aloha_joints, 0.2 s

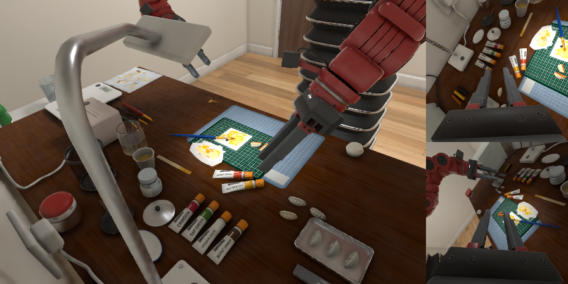R joints -5 4 31 15 -58 32 -48, 501 -161 192, 18 87 -46, 55 -48 -68, 30. L joints 16 4 -7 25 18 -29 108, 621 104 124, 49 -41 -77, -80 -56 -21, 28. Torso joints 778. Camera 921 282 448, -55 -55 -63, -66 75 -8
[0.276, 0.062, -0.121, 0.440, 0.319, -0.511, 1.881, 0.35, -0.088, 0.062, 0.536, 0.263, -1.020, 0.557, -0.833, 0.37, 0.778]

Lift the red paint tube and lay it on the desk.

[0.119, 0.097, -0.130, 0.403, 0.148, -0.531, 2.014, 0.35, -0.195, 0.096, 0.535, 0.247, -1.161, 0.612, -0.713, 0.37, 0.776]
